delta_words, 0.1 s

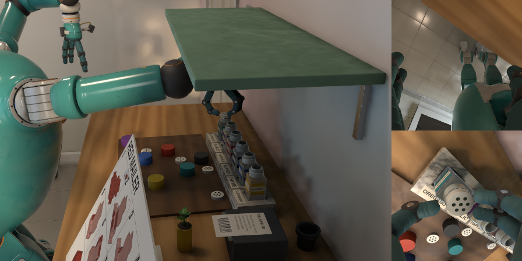R 92 500 1279, 19 97 -14, 80 -24 -54, 38, tips 0 -28 130, 12 27 131, -12 26 131. L -427 398 1524, 0 100 0, 60 0 -80, 126, tips 0 75 145, 12 -74 147, -12 -74 147. Base. Camera 617, 0 40 92, 100 0 0

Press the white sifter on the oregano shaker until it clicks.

R left 11 up 1 away 8 tipnear 1 tipright 2 close 1t500501500i500500500m500501500 L right 0 B500500500
